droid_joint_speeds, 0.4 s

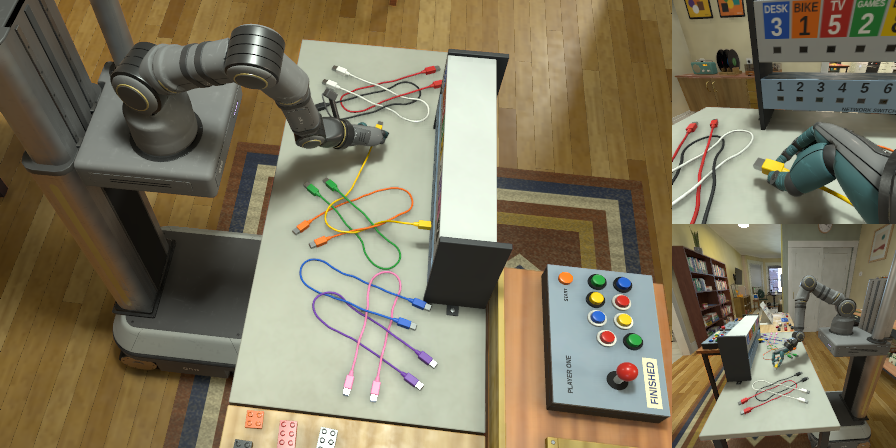R joints 15 54 23 123 -19 -43 40, 474 159 41, 17 68 -71, 97 -24 0, 3, tips 13 28 104, 13 51 105, 6 37 55. Torso joints 583. Base. Camera 496 -831 1262, -6 51 -86, 99 12 0

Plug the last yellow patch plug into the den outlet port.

[0.01, -0.17, 0.03, 0.11, 0.17, 0.01, 0.01, 1.00, 0.000, 0.000, 0.000, 0.000, 0.000, 0.000, 0.000, 0.003, -0.004, 0.000, 0.000, 0.000, 0.000]
